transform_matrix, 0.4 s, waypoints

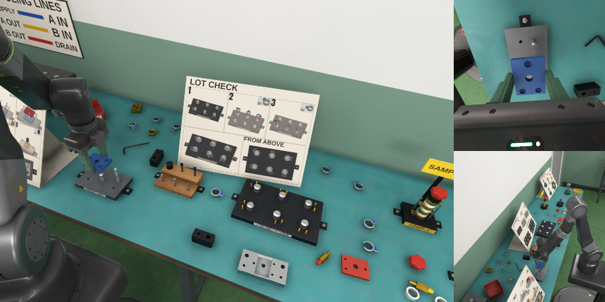R 395 127 103, 0 0 -100, 100 0 0, 52. Base. Camera -40 -415 716, 70 23 -68, 36 -93 5
matrix: -0.002 1.000 -0.001 0.395 1.000 0.002 -0.004 0.127 -0.004 -0.001 -1.000 0.103; gripper: 0.052
base: 0.000 0.000 0.000

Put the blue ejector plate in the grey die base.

matrix: 0.000 1.000 0.000 0.395 1.000 0.000 -0.003 0.127 -0.003 0.000 -1.000 0.100; gripper: 0.042
